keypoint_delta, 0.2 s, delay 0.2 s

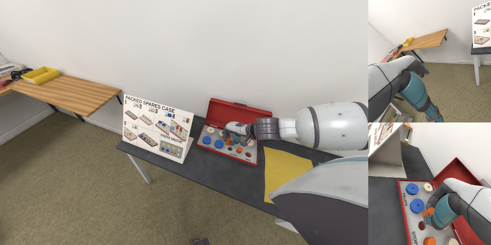R 254 598 402, 1 100 1, -42 0 91, 16, tips 21 39 153, 30 76 154, 5 76 154. L -635 373 22, 0 100 1, 38 0 -93, 119, tips 21 13 152, 30 -130 154, 6 -130 154. Base. Head -22 48. Camera 1487, 0 74 67, 100 0 0

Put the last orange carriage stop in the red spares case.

R519517485494500513509501487t501509498i500494498m501496499 L500500501500500499500500499 B500500500 E500500
